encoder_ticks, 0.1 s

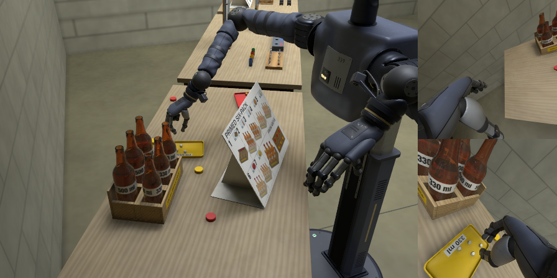R joints 87 68 -121 103 36 -37 75, 530 -373 96, 0 0 -100, 100 -10 0, 18, tips 15 30 124, 24 63 125, 7 64 125, -10 40 66, -22 39 59. L joints 0 75 36 126 79 -96 26, 402 412 401, 0 0 -100, -100 0 0, 96, tips 15 12 123, 21 -106 124, 4 -106 125, -13 -107 122, -28 -104 102. Torso joints 798. Base. Camera 848 918 903, -27 -79 -54, -94 34 -2
3040,2820,667,3222,2460,1625,2904,18,15,30,124,24,63,125,7,64,125,-10,40,66,-22,39,59,2049,2897,2458,3481,2947,959,2347,96,15,12,123,21,-106,124,4,-106,125,-13,-107,122,-28,-104,102,798,0,0,2048

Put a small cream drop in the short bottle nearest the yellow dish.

2987,2814,666,3200,2386,1652,2969,18,15,30,124,24,63,125,7,64,125,-10,40,66,-21,39,59,2045,2890,2459,3484,2940,960,2344,96,15,12,123,21,-106,124,4,-106,125,-13,-107,122,-28,-104,102,801,0,0,2048
